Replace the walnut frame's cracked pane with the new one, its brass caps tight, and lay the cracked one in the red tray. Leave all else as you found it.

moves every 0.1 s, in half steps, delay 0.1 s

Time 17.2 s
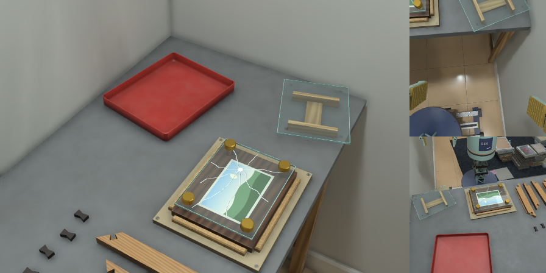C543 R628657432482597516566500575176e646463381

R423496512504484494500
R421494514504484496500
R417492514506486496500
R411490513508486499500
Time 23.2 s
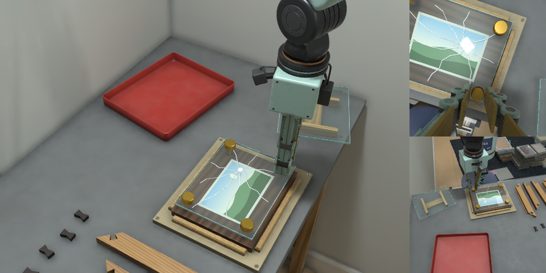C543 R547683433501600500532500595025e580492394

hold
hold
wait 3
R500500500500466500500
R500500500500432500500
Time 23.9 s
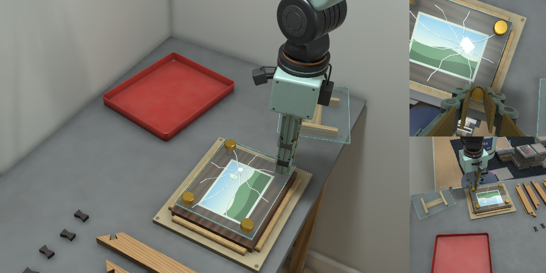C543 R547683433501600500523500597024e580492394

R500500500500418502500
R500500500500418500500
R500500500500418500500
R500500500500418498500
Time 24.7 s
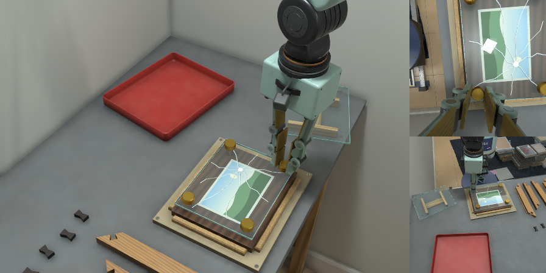C543 R547683433500600500420500560024e580492394

R500500500498418500500
R500500500500418500500
R500500500502418500500
R500500500500418500500
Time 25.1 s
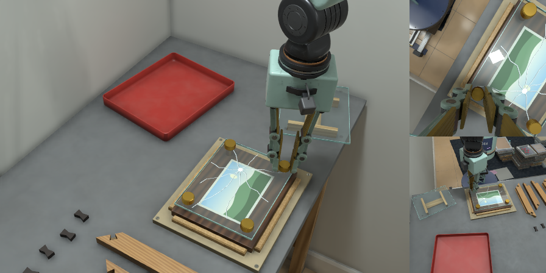C543 R547683433500600500400500503024e581492394

R500500500498418500500
R500500500498420500500
R500500500502418500500
R500500500502416500500
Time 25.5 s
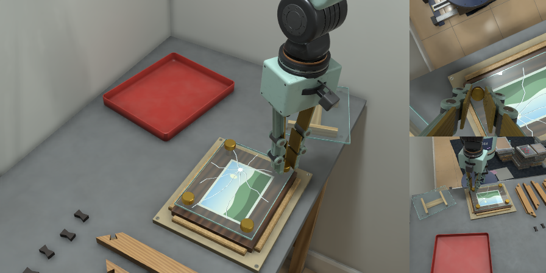C543 R547683433500600499416500445024e581492394

R500500500500418500500
R500500502498420500500
R500500500500418500500
R500500500500418500500
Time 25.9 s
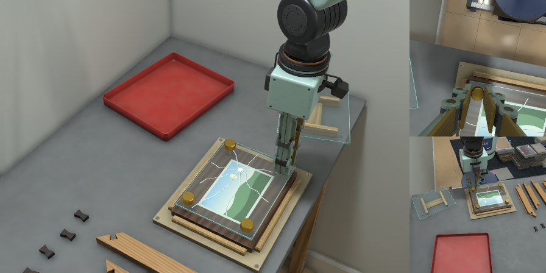C543 R547683433500600500471500404024e581492394

R498500500500418500500
R500500500500418500500
R500500500500418502500
R500500500500418500500
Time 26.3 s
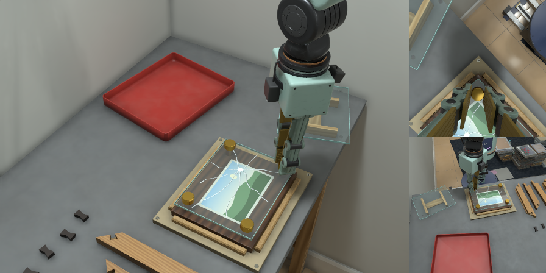C543 R547683433500600500531500405024e581492394

R500500500500418500500
R500500500500418498500
R500500500500418500500
R500500500500418500500
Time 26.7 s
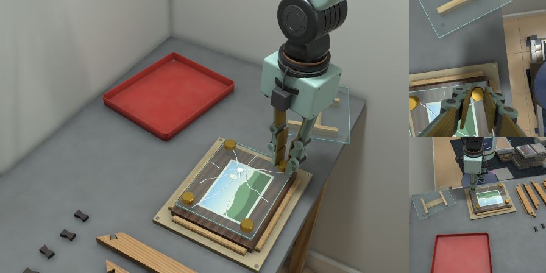C543 R547683433500600500580500440024e581492394

R500500500500418500500
R500500500500418500500
R500500500500418500500
R500500500500424500510
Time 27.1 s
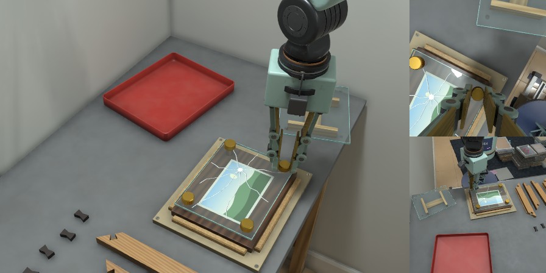C543 R547683433500600500600500498024e581492394

R500500500498452500500
R500500500498482500500
R500500500500498500500
R500500500
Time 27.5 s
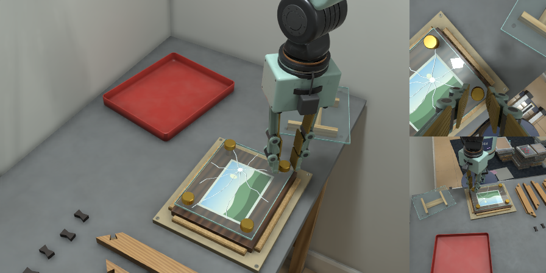C543 R547683433500600500598500520034e581492394

hold
hold
R500500500500534500500
R500500500500568500500
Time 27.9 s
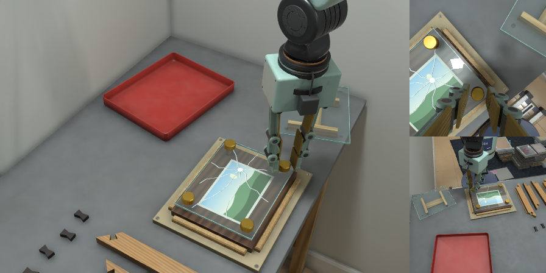C543 R547683433500600500599500510034e581492394

R500500500500582500500
R500500500500584500500
R500500500500584500500
R500500500500582500500
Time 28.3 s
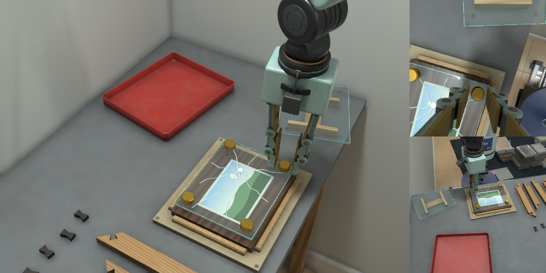C543 R547683433500600500587500450034e581492394

R500500500500582500500
R500500500500580500500
R500500500500582500500
R500500500500582500500
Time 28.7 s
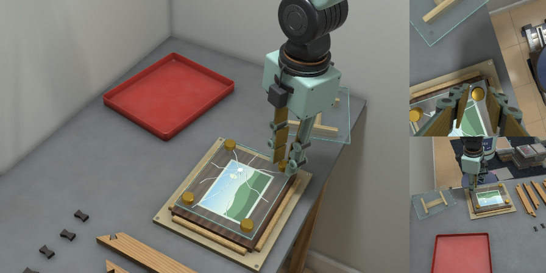C543 R547683433500600500542500409034e581492394

R500500500500582500500
R500500500500582500500
R500500500500582500500
R500500500500582500500
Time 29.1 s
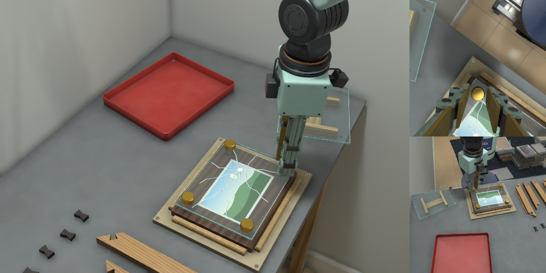C543 R547683433500600500482500402034e581492394

R500500500500582498500
R500500500500582498500
R500500500500582500500
R500500500500580500500
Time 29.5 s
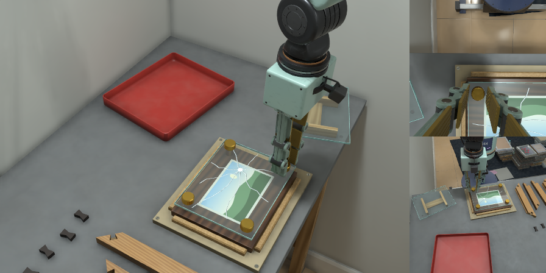C543 R547683433500600500428500430034e581492394

R500500500500580500500
R498500500500582500500
R500500500500582500500
R500500500500582500500
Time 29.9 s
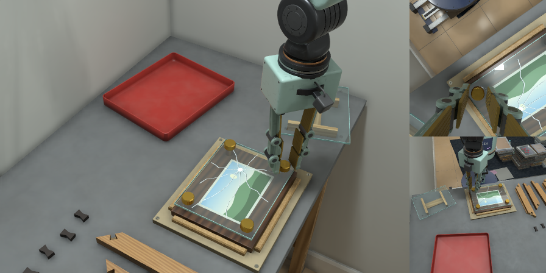C543 R547683433500600500401500484034e581492394

R500500500500582500500
R500500500500582500500
R500500500500582500500
R500500500500582500500
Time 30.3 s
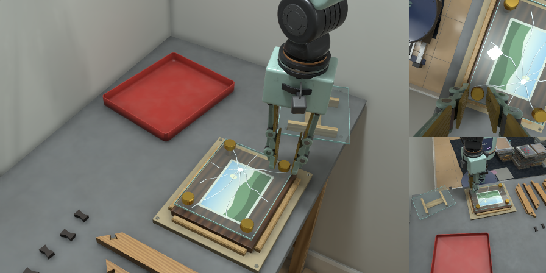C543 R547683433500600500410500544034e581492394

R500500500500582500500
R500500500500582500500
R500500500500580500500
R500500500500580500500
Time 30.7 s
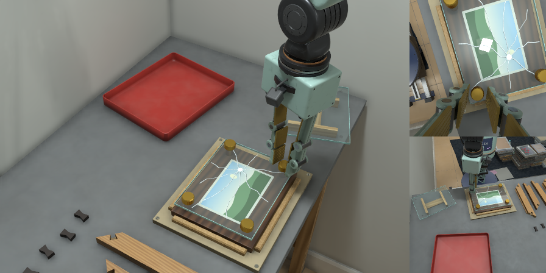C543 R547683433500600500452500588034e581492394

R500500500500582500500
R500500500500582500500
R500500500500582500500
R500500500500576498466
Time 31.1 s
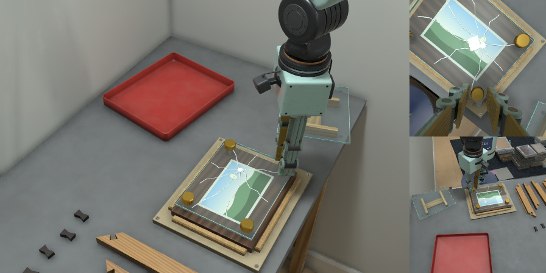C543 R547683433500600500512500599034e581492394

R500500500500548498500
hold
hold
hold
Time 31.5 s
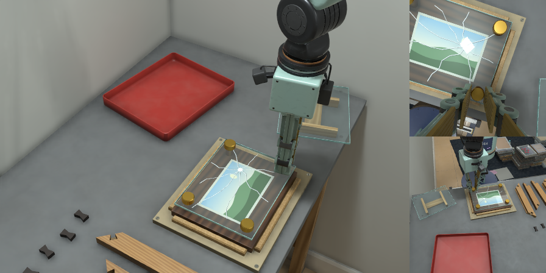C543 R547683433501600500532500595025e581492394

hold
hold
hold
R500500500500466500500
R500500500500432500500
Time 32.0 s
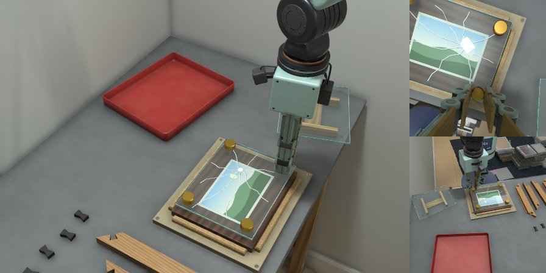C543 R547683433501600500523500597024e580492394

R500500500500418502500
R500500500500418502500
R500500500500418500500
R500500500502418498500
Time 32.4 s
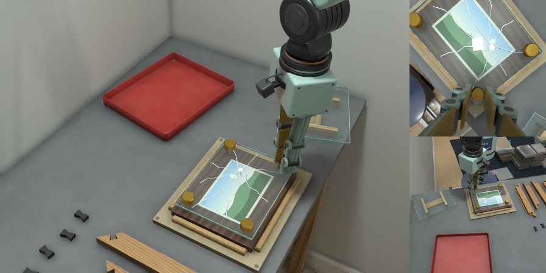C543 R547683433500600499463500593024e581492394

R500500500502418498500
R500500500500418500500
R500500500498418502500
R500500500498418500500
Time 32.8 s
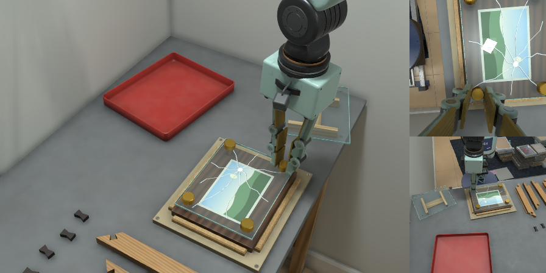C543 R547683433500600500416500554024e581492394

R500500500500418500500
R500500500502418500500
R500500500500418500500
R500500500500418500500
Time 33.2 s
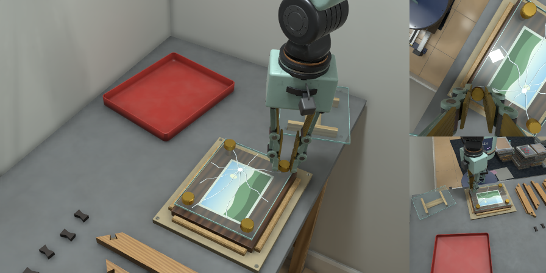C543 R547683433500600500400500503024e581492394

R500500500500418500500
R500500500500418500500
R500500500500418500500
R500500500500420500500
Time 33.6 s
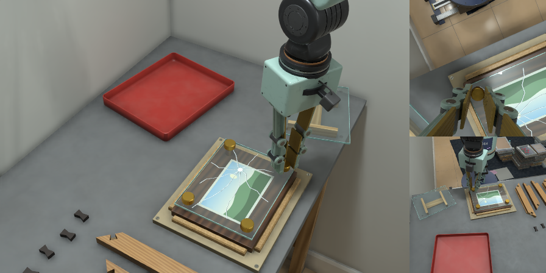C543 R547683433500600500421500439024e581492394

R500500500500418500500
R500500500500418500500
R500500500500418500500
R500500500500418500500
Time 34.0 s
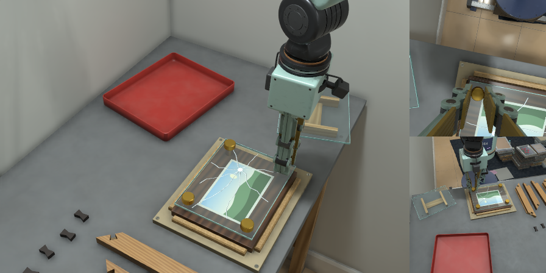C543 R547683433500600500463500407024e581492394

R500500500500418500500
R500500500500418500500
R500500500500418500500
R500500500500418500500
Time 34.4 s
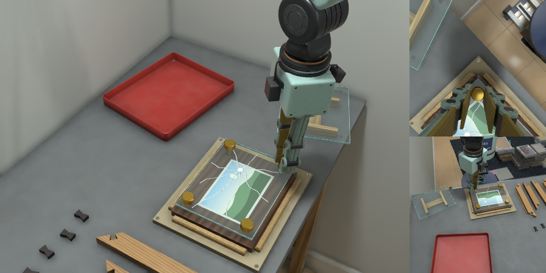C543 R547683433500600500524500403024e581492394

R500500500500418500500
R500500500500418500500
R500500500500418500500
R500500500500418500500
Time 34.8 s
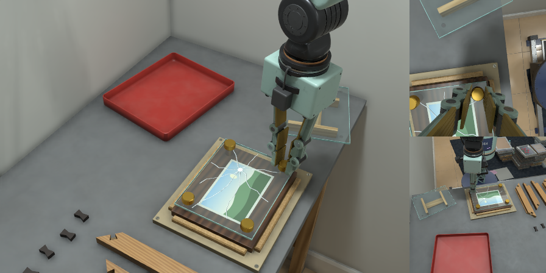C543 R547683433500600500576500435024e581492394

R500500500500418500500
R500500500500418500500
R500500500500418500500
R500500500500424500510
